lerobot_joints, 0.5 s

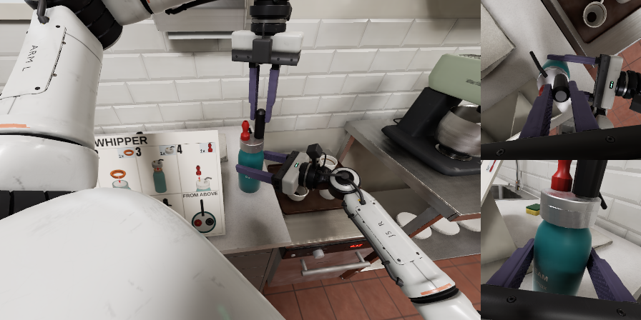R joints 55 -5 -64 66 -70 44 -65, 434 303 1020, -15 97 -21, 99 15 -1, 78. L joints 136 47 -115 90 -60 100 62, 451 282 1175, 0 0 -100, 38 -92 0, 26. Torso joints 390. Base. Head 43 41. Camera 132 57 1367, 55 51 -66, 68 -73 0
{"right_j1.pos": 55.5, "right_j2.pos": -5.2, "right_j3.pos": -63.9, "right_j4.pos": 65.5, "right_j5.pos": -70.1, "right_j6.pos": 44.3, "right_j7.pos": -64.5, "right_grip.pos": 61, "left_j1.pos": 135.8, "left_j2.pos": 46.9, "left_j3.pos": -115.0, "left_j4.pos": 90.2, "left_j5.pos": -59.9, "left_j6.pos": 100.2, "left_j7.pos": 61.8, "left_grip.pos": 20, "t1.pos": 390.0, "forward.pos": 0.0, "left.pos": 0.0, "turn_left.pos": 0.0, "pan.pos": 42.7, "tilt.pos": 41.4}

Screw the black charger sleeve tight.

{"right_j1.pos": 55.5, "right_j2.pos": -5.1, "right_j3.pos": -63.9, "right_j4.pos": 65.6, "right_j5.pos": -70.1, "right_j6.pos": 44.4, "right_j7.pos": -64.5, "right_grip.pos": 52, "left_j1.pos": 130.2, "left_j2.pos": 48.5, "left_j3.pos": -106.3, "left_j4.pos": 90.6, "left_j5.pos": -63.9, "left_j6.pos": 103.8, "left_j7.pos": -2.7, "left_grip.pos": 13, "t1.pos": 388.9, "forward.pos": 0.0, "left.pos": 0.0, "turn_left.pos": 0.0, "pan.pos": 42.7, "tilt.pos": 41.4}
